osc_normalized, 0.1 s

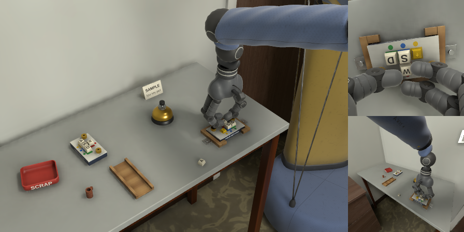R 267 -580 34, 0 0 -100, 37 -93 0, 3, tips 0 -16 159, 15 15 161, -15 3 158. Camera 1293 -825 919, -77 7 -64, 9 100 0

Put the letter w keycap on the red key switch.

[0.000, 0.000, 0.000, 0.000, 0.000, 0.000, 0.97, 0.000, -0.013, 0.003, 0.000, 0.019, 0.006, 0.000, 0.000, 0.000]
